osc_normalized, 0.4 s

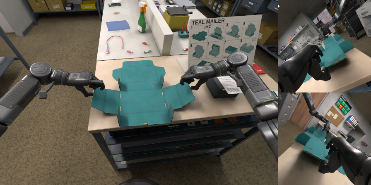R 513 -218 79, -3 50 -87, -5 86 50, 28, tips 16 17 107, 16 77 107, 6 43 75, -10 40 66, -22 39 60. L 480 185 78, 5 -50 -86, -9 86 -50, 29, tips 16 -17 107, 16 -78 107, 6 -44 74, -10 -40 66, -22 -39 60. Base. Head 0 48. Camera 79 0 542, 66 0 -76, 0 -100 0

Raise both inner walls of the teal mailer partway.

[-0.005, 0.029, 0.040, -0.014, 0.001, 0.000, 0.42, 0.000, 0.000, 0.000, 0.000, 0.000, 0.000, 0.000, 0.000, 0.000, 0.000, 0.000, 0.000, 0.000, 0.000, 0.000, 0.006, -0.032, 0.037, 0.022, 0.002, 0.000, 0.41, 0.000, 0.000, 0.000, 0.000, 0.000, 0.000, 0.000, 0.000, 0.000, 0.000, 0.000, 0.000, 0.000, 0.000, 0.000, 0.000, 0.000, 0.000, 0.000, 0.000]
